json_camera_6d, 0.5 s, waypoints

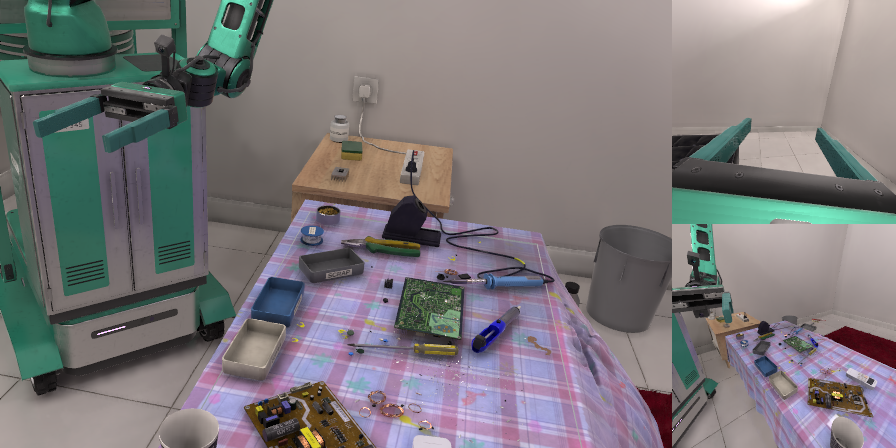R -364 -126 882, -43 44 -79, -90 -21 38, 119. Camera 682, 7 -90 -44
{"arm": {"position": [-0.364, -0.126, 0.882], "rotation": [-0.001, -0.872, -0.490, -0.902, -0.211, 0.377], "gripper": 0.119}}

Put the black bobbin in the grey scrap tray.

{"arm": {"position": [-0.281, -0.103, 0.949], "rotation": [0.100, -0.788, -0.608, -0.976, -0.195, 0.093], "gripper": 0.106}}
